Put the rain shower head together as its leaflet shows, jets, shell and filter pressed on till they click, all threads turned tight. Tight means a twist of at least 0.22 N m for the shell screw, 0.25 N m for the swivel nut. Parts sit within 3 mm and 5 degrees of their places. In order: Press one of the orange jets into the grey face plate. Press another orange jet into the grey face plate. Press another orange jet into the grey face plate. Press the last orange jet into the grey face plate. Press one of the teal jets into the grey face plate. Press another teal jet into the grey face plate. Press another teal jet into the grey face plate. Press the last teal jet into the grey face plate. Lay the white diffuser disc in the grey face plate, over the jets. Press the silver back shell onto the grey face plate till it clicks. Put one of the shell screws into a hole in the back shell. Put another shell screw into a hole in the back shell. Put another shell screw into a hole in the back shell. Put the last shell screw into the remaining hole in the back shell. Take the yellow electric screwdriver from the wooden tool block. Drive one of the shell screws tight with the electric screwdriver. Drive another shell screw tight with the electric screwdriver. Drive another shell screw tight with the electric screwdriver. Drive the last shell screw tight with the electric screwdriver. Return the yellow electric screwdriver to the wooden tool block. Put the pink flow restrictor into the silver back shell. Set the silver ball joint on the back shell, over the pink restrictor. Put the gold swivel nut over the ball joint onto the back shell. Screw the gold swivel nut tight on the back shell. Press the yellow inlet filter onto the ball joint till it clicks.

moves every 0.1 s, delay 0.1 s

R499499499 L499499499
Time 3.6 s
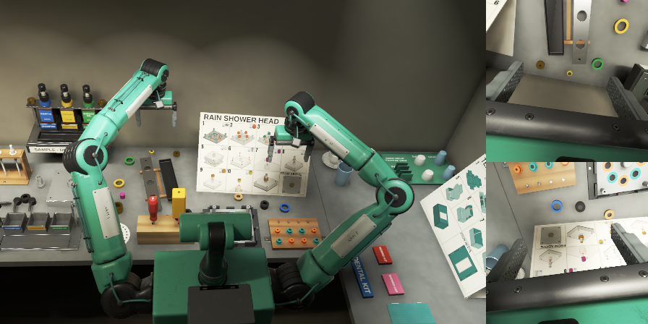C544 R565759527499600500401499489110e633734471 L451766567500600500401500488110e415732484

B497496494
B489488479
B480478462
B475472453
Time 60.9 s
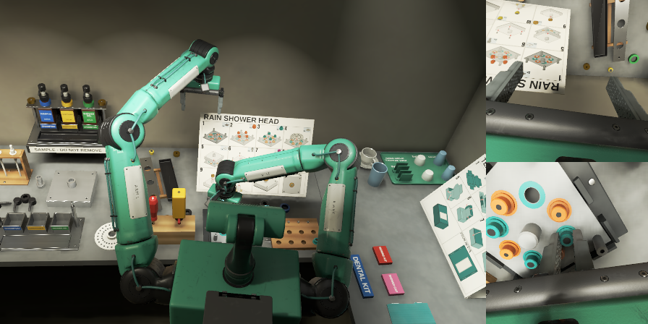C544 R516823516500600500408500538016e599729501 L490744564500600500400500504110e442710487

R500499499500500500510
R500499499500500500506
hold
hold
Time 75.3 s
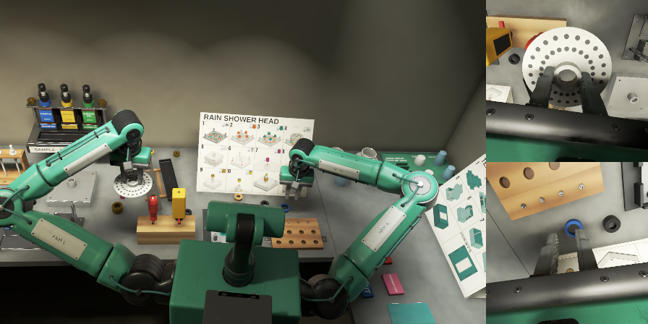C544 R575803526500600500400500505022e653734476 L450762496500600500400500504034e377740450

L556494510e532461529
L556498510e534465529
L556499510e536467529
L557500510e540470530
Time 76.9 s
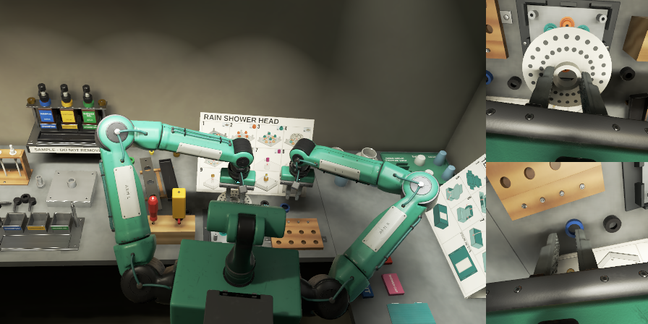C544 R575803526500600500400500505022e653734476 L524798508500600500400500504034e437716492

L500545499e509515517
L499531498e507511512
L499513498
R499499498
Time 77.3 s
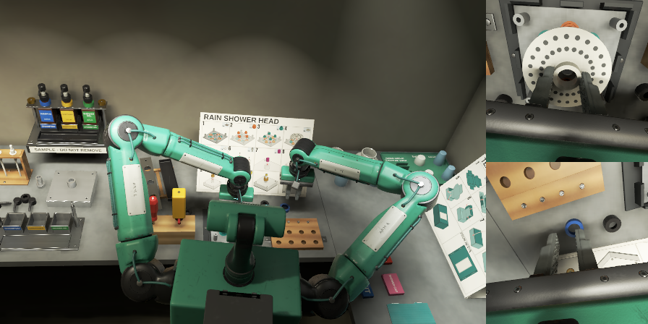C544 R575803526500600500400500505022e653734476 L524812507500600500400500504034e440720497

hold
hold
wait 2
L499499500
hold
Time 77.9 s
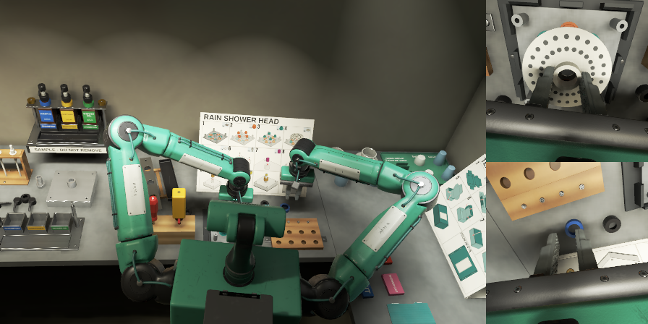C544 R575803526500600500400500505022e653734476 L524812508500600500400500504034e440720497

hold
hold
L499505499
L499510499
L499510499
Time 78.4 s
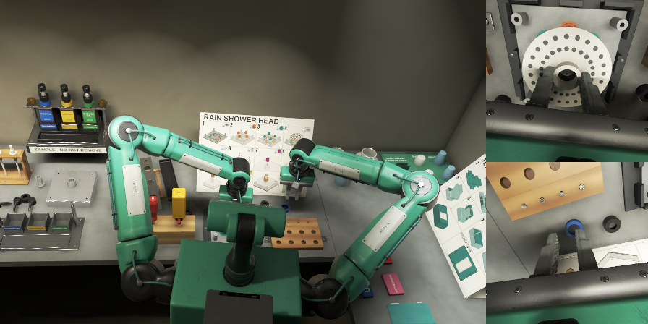C544 R575803526500600500400500505022e653734476 L524814508500600500400500504034e440721498

L499508499
L499508499
L500508499
hold
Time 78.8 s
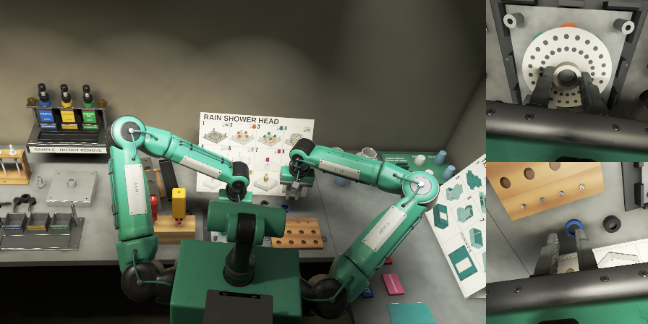C544 R575803526500600500400500505022e653734476 L524818508500600500400500504034e441723499

L499501499
hold
hold
L499499499
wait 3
L500499499500500500512
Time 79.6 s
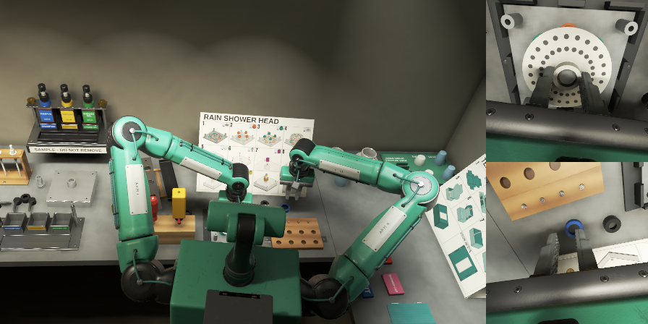C544 R575803526500600500400500505022e653734476 L524818508500600500400500504034e441723499

hold
hold
hold
L498493499
L496477499
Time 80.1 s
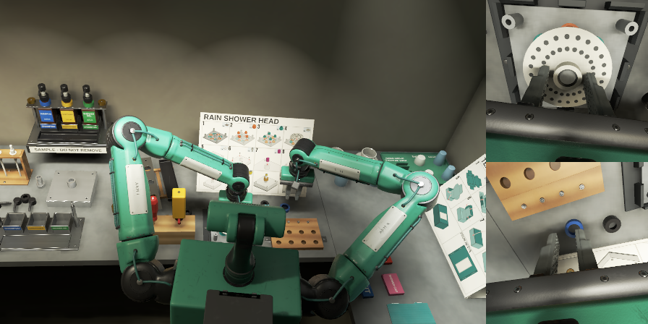C544 R575803526500600500400500505022e653734476 L524818508500600500400500504046e441723499

L491462501
L480456502e473489480
L467459504e464492476
L457468506e457500476
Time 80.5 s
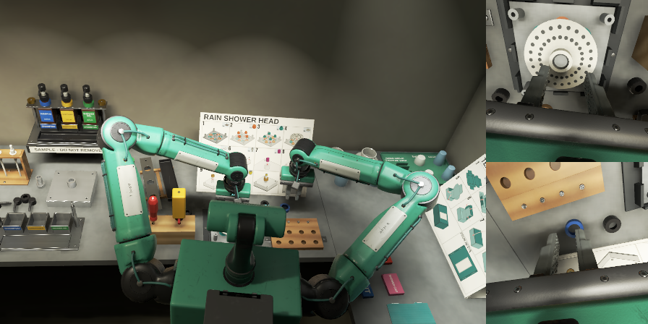C544 R575803526500600500400500505022e653734476 L518803509500600500400500504046e429718491

L451478508e455508478
L448485509e455512478
L446490508e456515477
L445495508e458518477
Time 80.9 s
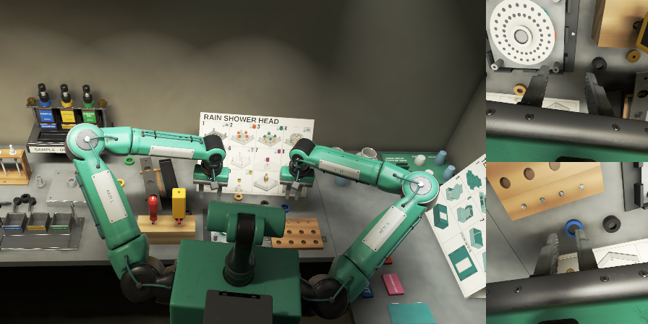C544 R575803526500600500400500505022e653734476 L497794514501600500400501504046e409723481

L445498508e460521477
L445499508e463522476
L445499509e467523476
L445500509e470524476
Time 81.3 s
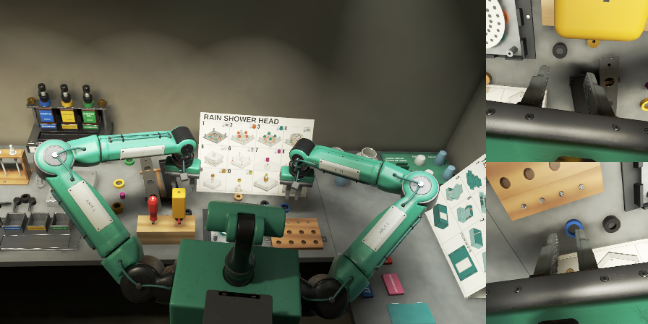C544 R575803526500600500400500505022e653734476 L474793518501600500400501504046e391732471

L446500509e473524477
L446499509e475524477
L445499509e478523478
L445500509e481522479
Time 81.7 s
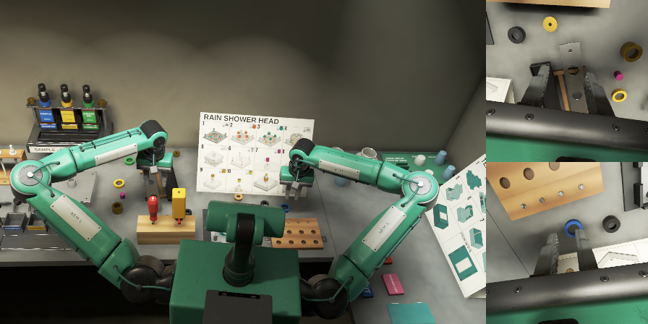C544 R575803526500600500400500505022e653734476 L451793523501600500400501504046e379743461

L445500509e484521481
L446499509e487520484
L446498509e489518486
L446499509e491515487
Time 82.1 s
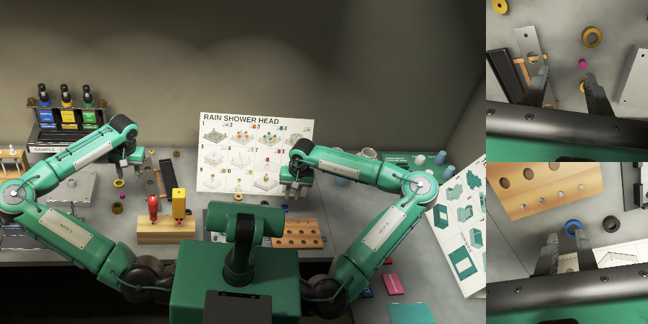C544 R575803526500600500400500505022e653734476 L427793528501600500400501504046e373752453

L446500509e493513489
L446502509e495511493
L446504510
L446507510
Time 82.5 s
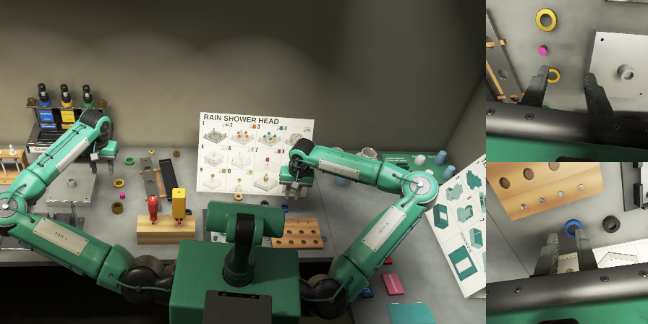C544 R575803526500600500400500505022e653734476 L404794533501600499400501504046e369758448

L448513509
L453520508
L460527507
L474530504
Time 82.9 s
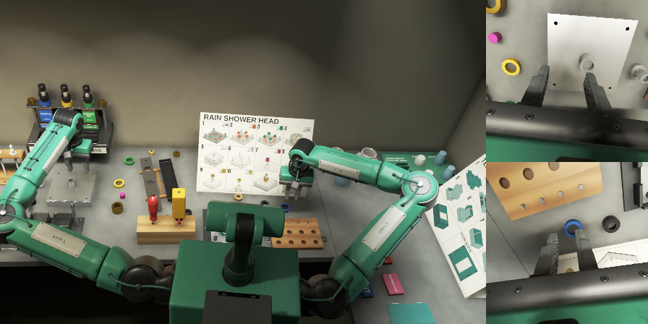C544 R575803526500600500400500505022e653734476 L383802537501600499400501504046e368764447

L488525502
L497513500e499508502
hold
hold
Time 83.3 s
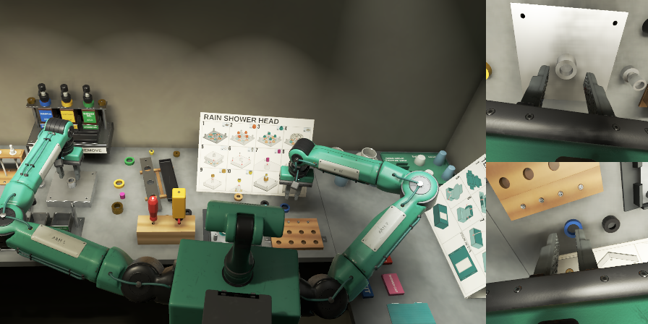C544 R575803526500600500400500505022e653734476 L378811538500600499400500504046e367767447

hold
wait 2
L502498499
hold
hold
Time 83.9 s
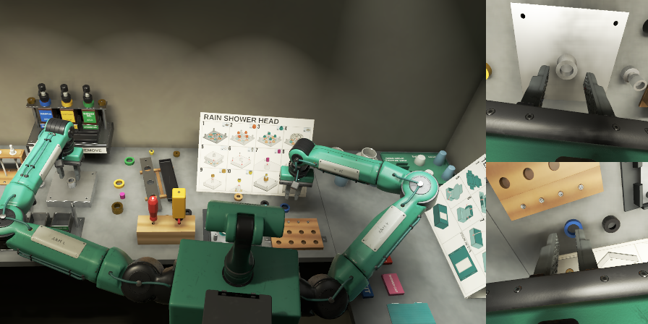C544 R575803526500600500400500505022e653734476 L378810538500600500400500504046e367767447

hold
L501507499
L501516499
L501520499
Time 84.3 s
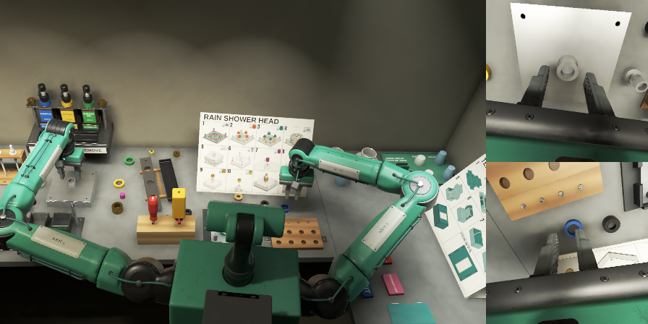C544 R575803526500600500400500505022e653734476 L378814538500600500400500504046e367768447

L501517499
L501511499
L501504499
hold
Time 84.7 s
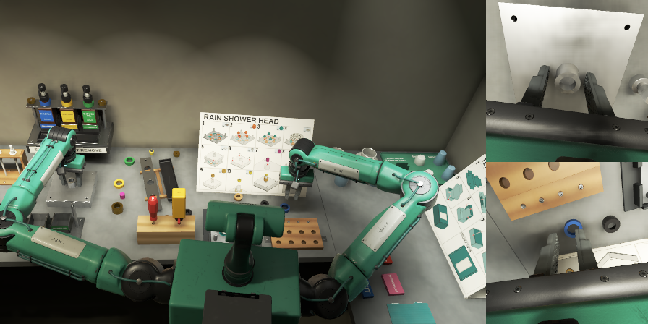C544 R575803526500600500400500505022e653734476 L378819539500600500400500504046e367770446

hold
L501498499500500500460
L501498499500500500460
L501498499500500500460
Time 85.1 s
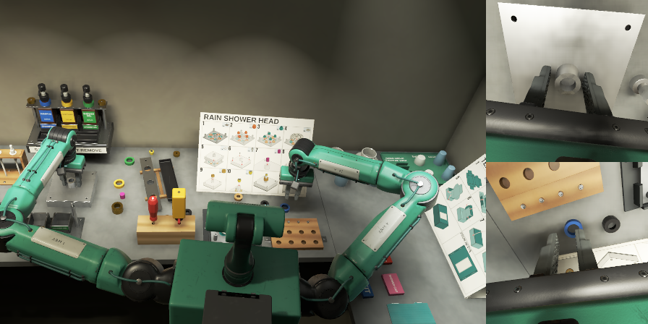C544 R575803526500600500400500505022e653734476 L378819539500600500400500504030e367770446

L501498499501500500490
L501495499501500500490
L501480499500500500490
L501463499
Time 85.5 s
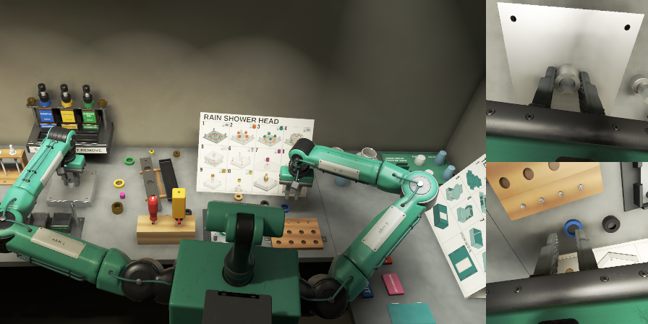C544 R575803526500600500400500505022e653734476 L378817539500600500400500504029e367769446

L501449499
L501443499
L502442499
L503444499
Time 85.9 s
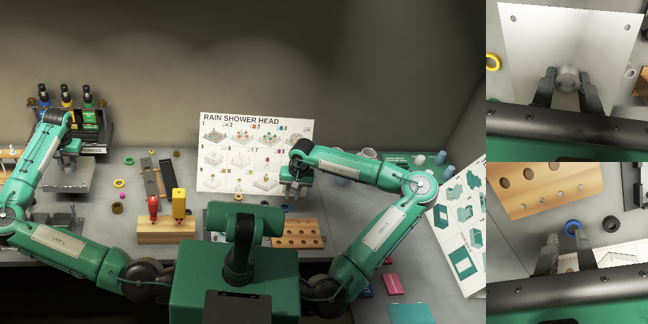C544 R575803526500600500400500505022e653734476 L378794538500600500400500504029e368764449

L506445498
L510445496e509477510
L516446493e509476507
L522449491e511469504
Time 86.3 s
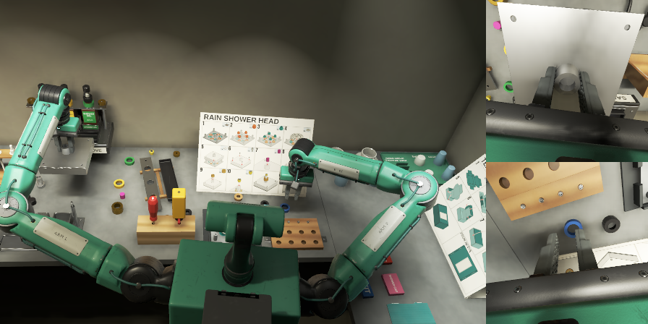C544 R575803526500600500400500505022e653734476 L382772537500600500400500504029e372755453

L530455488e511466497
L537462485e511467493
L544472482e509474492
L548481481e507482494
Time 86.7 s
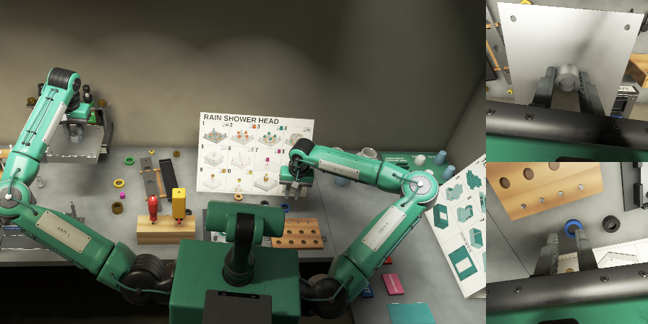C544 R575803526500600500400500505022e653734476 L396756531500600500400500504029e376742450

L550489480e504489496
L551495480e503492498
L552498481e505491501
L554498482e507488503
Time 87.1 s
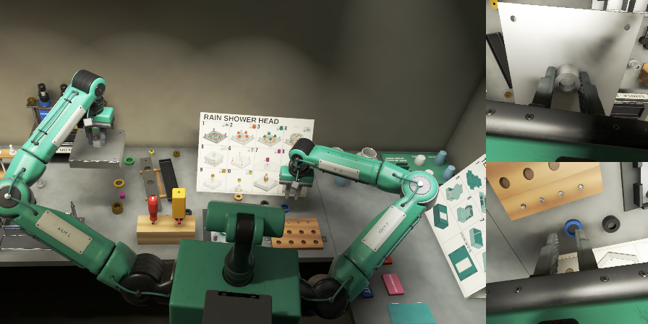C544 R575803526500600500400500505022e653734476 L417753522500600500400500504029e377738448

L555499483e509485505
L555499485500499500500e510488511
L554499487e511490516
L555500488e515485517
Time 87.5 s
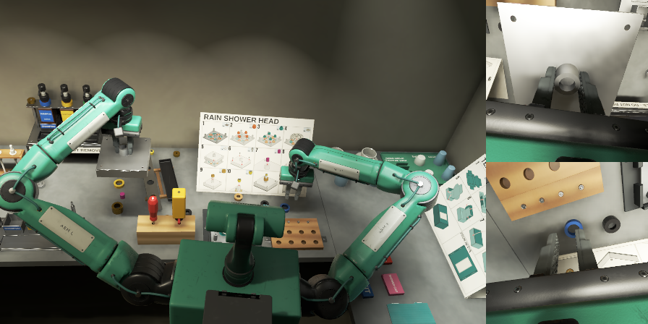C544 R575803526500600500400500505022e653734476 L440753514499600500400499503029e382732451

L555499490e519479515
L555499491e523476515
L556499493e526475517
L556499494e529475518
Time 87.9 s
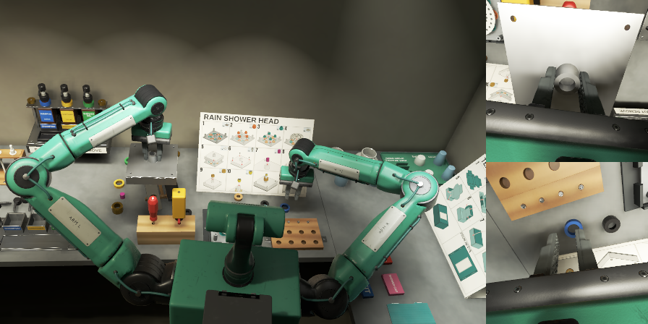C544 R575803526500600500400500505022e653734476 L463753510499600500400499503029e391722457

L556499496e532475519
L556500497e535476520
L556500499e537478521
L555501500e539480521
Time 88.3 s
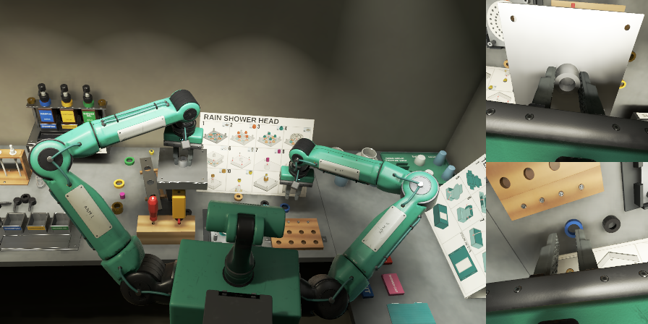C544 R575803526500600500400500505022e653734476 L486753508499600500400499503029e406711464

L554505501
L554510501e537495532
L551519502e534501534
L546529502e533501530
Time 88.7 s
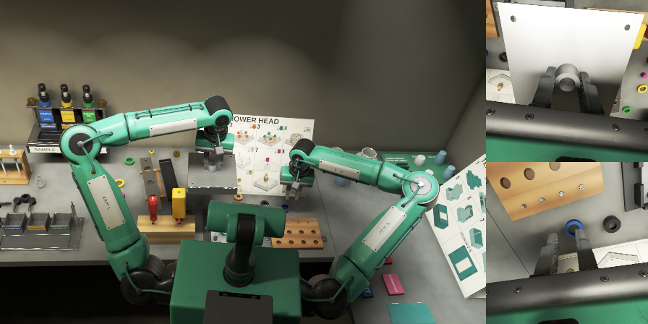C544 R575803526500600500400500505022e653734476 L509758508499600500400499503029e423707474

L537538500500500499500e528502524
L529544500e524506522
L521549500e519509522
L514551500e514512522
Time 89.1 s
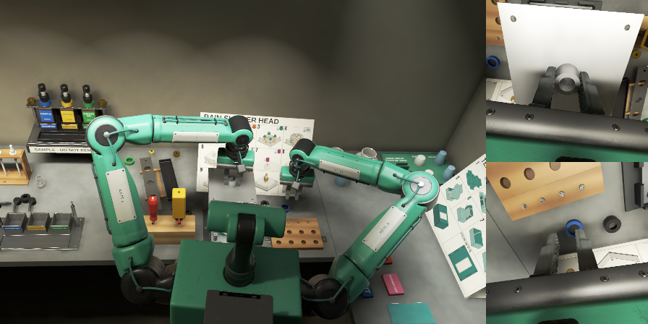C544 R575803526500600500400500505022e653734476 L522776508499600500400499503029e434708483

L507553500e510513521
L503553499e509514520
L501546498e508513517
L500537498
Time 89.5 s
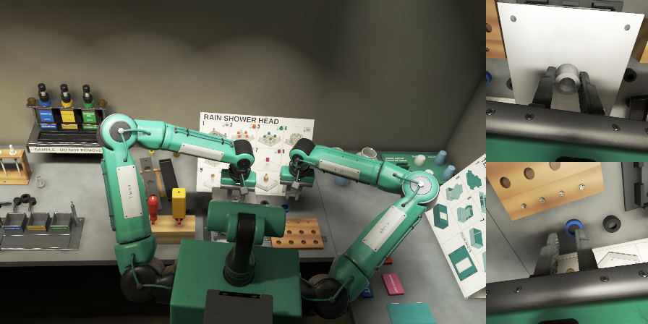C544 R575803526500600500400500505022e653734476 L525799508500600500400500503029e439713490

L499520499
hold
hold
L500498499
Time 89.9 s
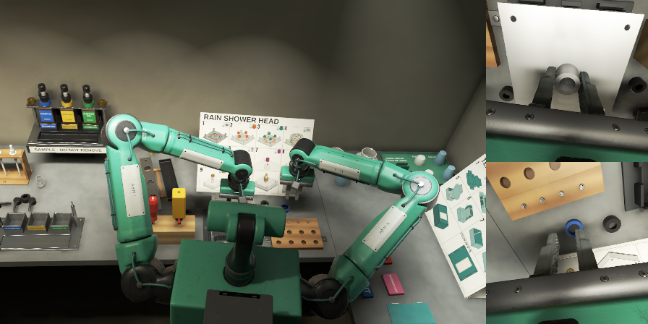C544 R575803526500600500400500505022e653734476 L524804508500600500400500503029e440715492

hold
hold
L499499499
L498499499
hold
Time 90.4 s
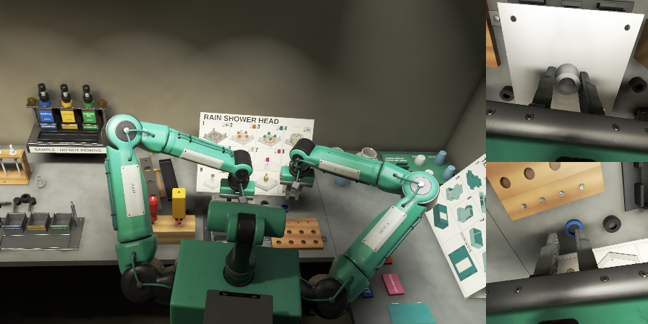C544 R575803526500600500400500505022e653734476 L524804508500600500400500503029e440715492

hold
hold
L499505499
L499511499
L499514500
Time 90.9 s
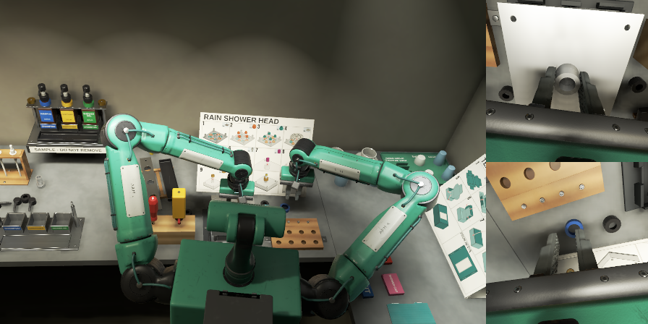C544 R575803526500600500400500505022e653734476 L524806508500600500400500503029e440716493

L499514500
L500513499
L499511498e505502504
L499510498
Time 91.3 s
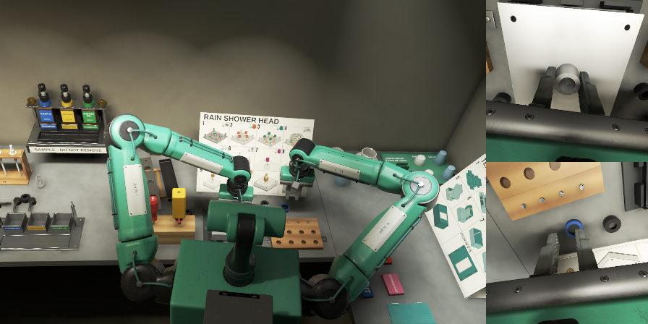C544 R575803526500600500400500505022e653734476 L524812508500600500400500503029e442718495

L500509499
L499512500
L499516499
L499516499
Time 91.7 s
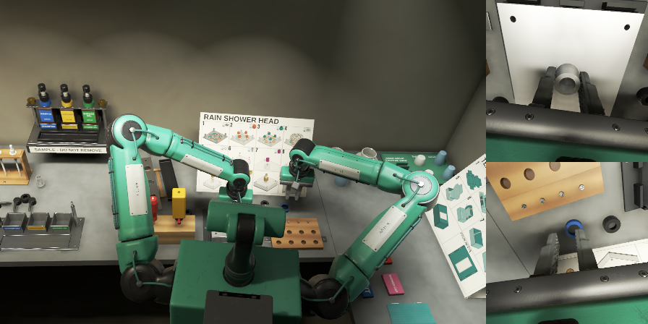C544 R575803526500600500400500505022e653734476 L524815508500600500400500503029e442718496

hold
hold
hold
L499508499
L500501499
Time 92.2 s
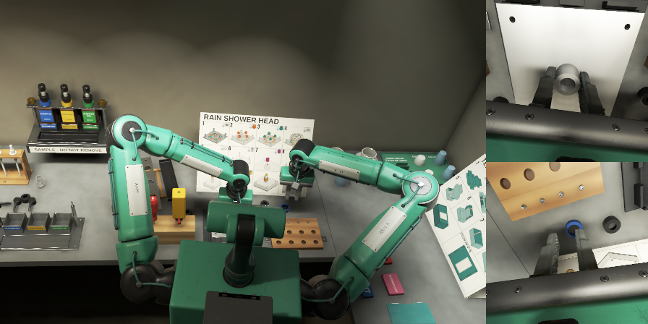C544 R575803526500600500400500505022e653734477 L524815508500600501400500503029e442718496

L500499499
L500499499500499500515
hold
hold
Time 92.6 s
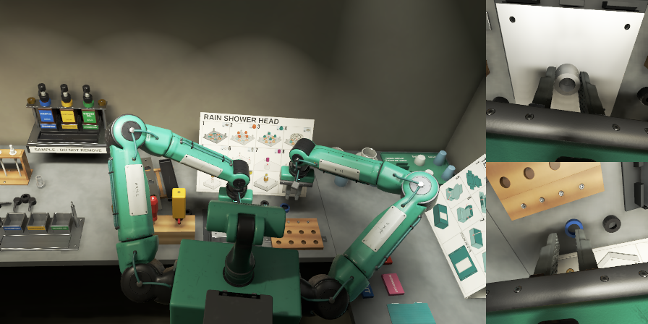C544 R575803526500600500400500505022e653734476 L524815508500600500400500503042e442718496

hold
hold
hold
R499501498 L499497499
R493510490 L498482499500503500500e495496494
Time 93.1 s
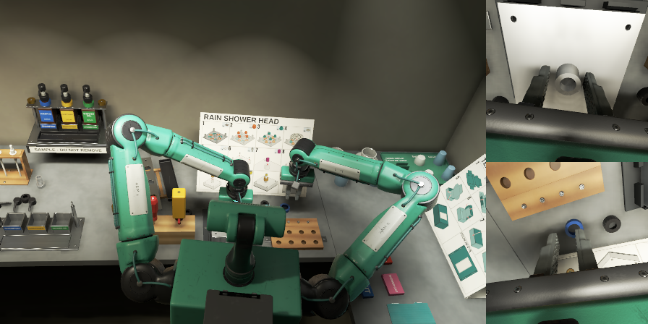C544 R575803526500600500400500505022e653734476 L524814508500600500400500502044e442718496

R487520482 L497465498500508500500e489493489
R483527478 L490455495500516500500e478495486
R483530478 L482452492500524500514e470499486
R487529483 L474453489500527500500e464502484
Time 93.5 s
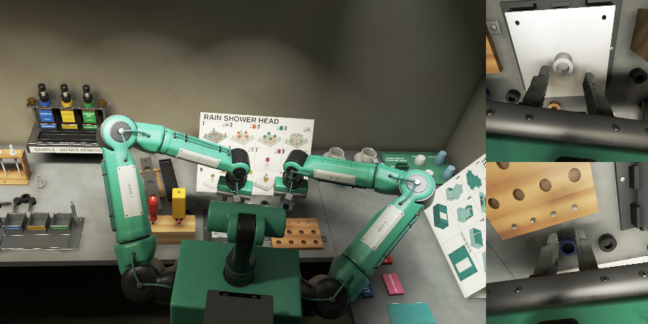C544 R569814518500600500400500505022e650736480 L520797506500600501403500525048e433716490

R492523489 L470457487499528500500e462505483
R497513495 L467460486499528500500e462507482
L465461485500528500500
R500499499 L463463485500528500500
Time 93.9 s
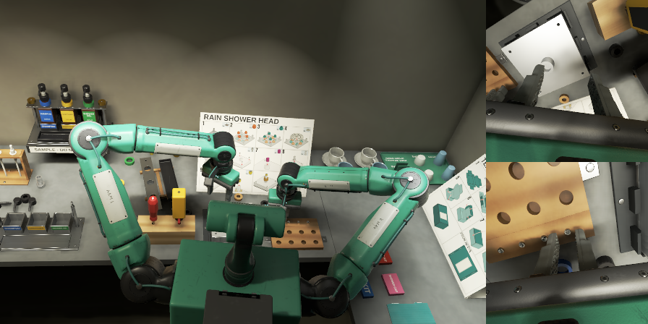C544 R567821516500600500400500505022e649737482 L506779502501600500421500561058e416718482

L461464484500528501500
L461466484500528501500e468513480
L461466483499528500500e470513479
L461466483499528500500
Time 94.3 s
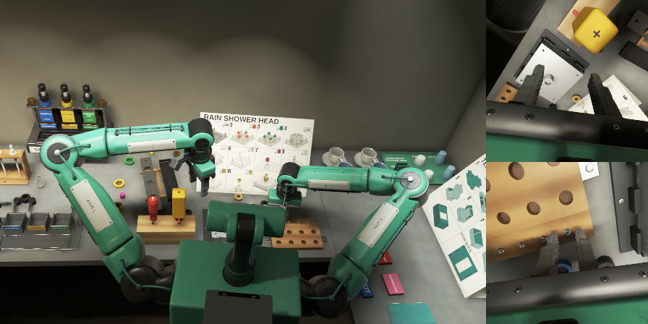C544 R567821515500600500400500505022e649737482 L490764496501600500453500588058e400724474

L462466484500528501500
L466470486500525501500
L473476488500520501500
L484486492500512500500
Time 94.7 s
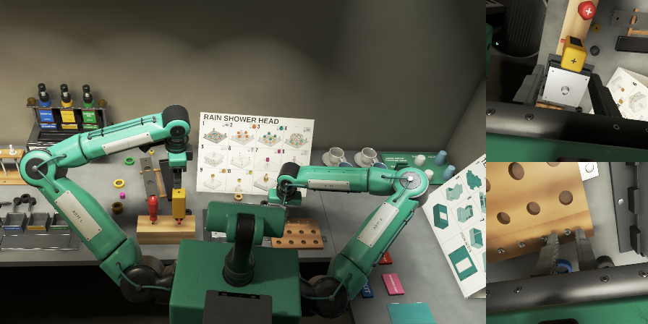C544 R567821515500600500400500505022e649737482 L475752490500600500488500599058e391730468

L495494497
L500499499
hold
R500501499
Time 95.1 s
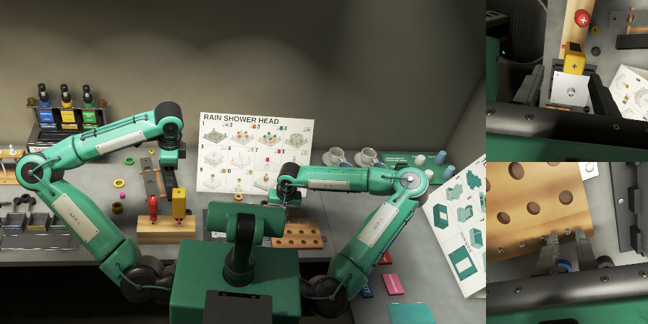C544 R567821516500600500400500505022e649737482 L473751490501600500491500600058e390731467

R500508499
R500514499
R500511499
R500504499
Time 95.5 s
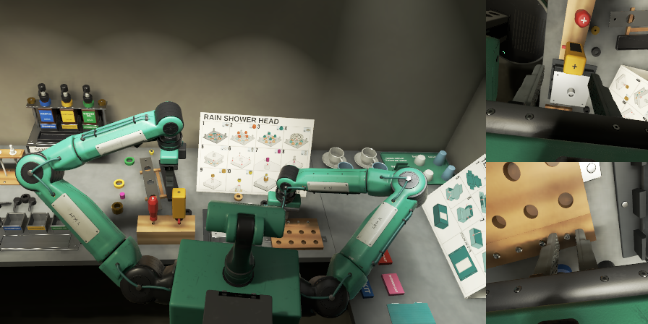C544 R567825516500600500400500505022e649739484 L473751490500600500491500600058e390731468

R500500499
hold
R501499500500500500478
hold
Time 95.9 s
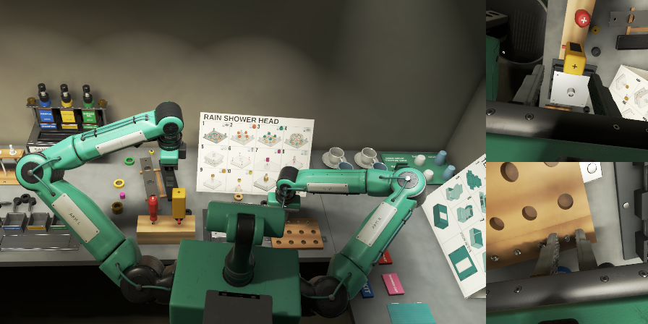C544 R567825516500600500400500505022e649739484 L473751490501600500491500600058e390731468

R500500499
hold
hold
hold
R500483499
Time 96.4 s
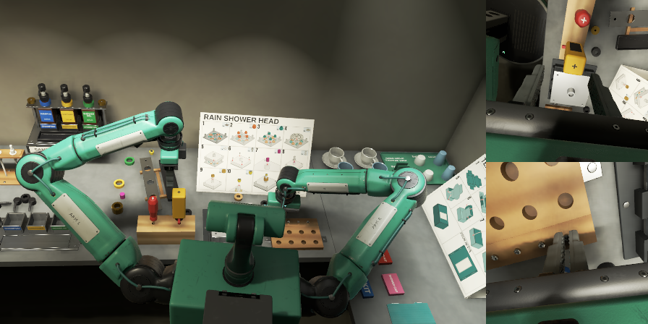C544 R567825516500600500400500505007e648739484 L473751490500600500491500600058e390731468

R498466499e500486491
R483463500e487481498
R467470501e471482510
R454480502e459485519
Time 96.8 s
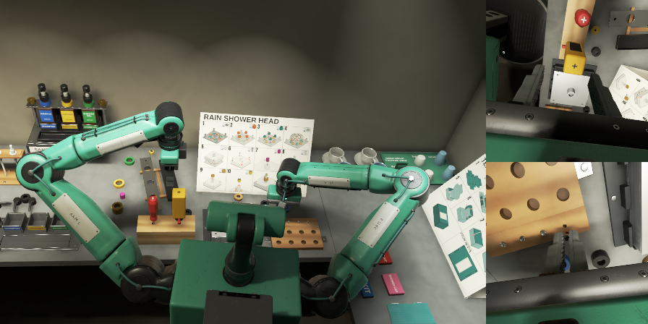C544 R562813516500600500400500505007e643732484 L473751489500600500491500600058e390731467

R449487503e454488521
R448492503e452491521
R449494503e452494519
R448495502e451496517
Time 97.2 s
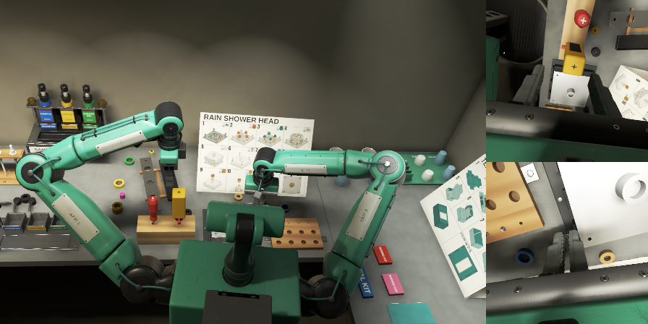C544 R540808519501600500400501505007e623728493 L473751490500600500491500600058e390731468

R448497502e451499515 L501499499
R448499502e451502514
R451501503e453505512
R461506502e461507510
